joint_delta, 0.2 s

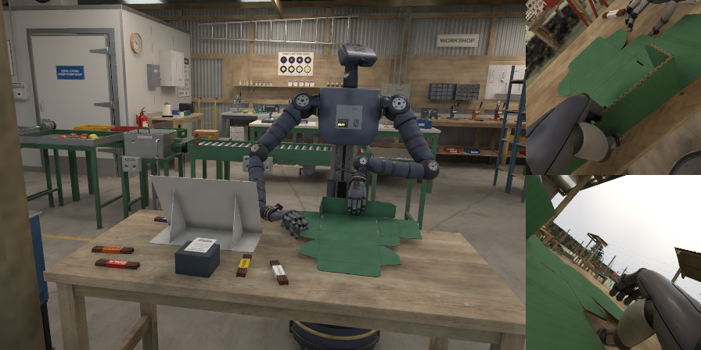R joints 31 39 -69 53 7 53 39, 548 -189 40, 42 64 -64, 36 54 77, 52, tips 15 13 125, 21 80 125, 4 80 125, -12 80 122, -28 83 109. L joints 28 28 -78 121 4 -87 74, 344 24 74, -11 -2 -99, -98 14 11, 0, tips 16 -43 122, 20 -56 125, 4 -56 124, -12 -55 122, -28 -55 109. Torso joints 819. Base. Camera 2011 -123 611, -96 -15 -23, -16 99 2

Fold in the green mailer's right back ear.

R505488484519518469481501t500500500i500500500m500499500r500500500l500500500 L497499500489503508499500t502479490i500515494m500505498r500502499l500500500 B500500500
